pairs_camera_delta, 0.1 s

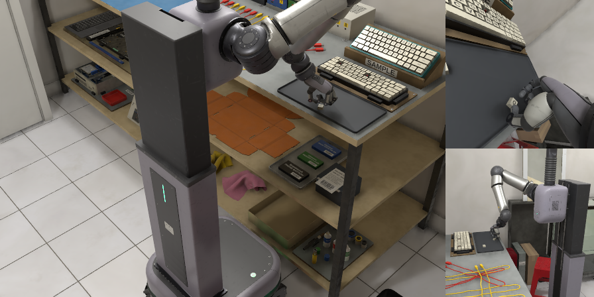R 309 -137 1687, 4 78 62, 93 20 -31, 11, tips 15 23 90, 15 56 92, 5 37 62, -8 34 56. Base. Camera 976, -4 -78 -62

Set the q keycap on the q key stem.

position x=+0 y=+9 z=+7 rotation rx=+0.1 ry=+0.2 rz=+0.0 grip=-1 thumb thumb_x=+0 thumb_y=+2 thumb_z=+0 index index_x=+0 index_y=-2 index_z=+0 middle middle_x=+0 middle_y=+0 middle_z=-1 ring ring_x=+0 ring_y=+0 ring_z=+0 | base forward=+0 left=+0 turn_left=+0.0
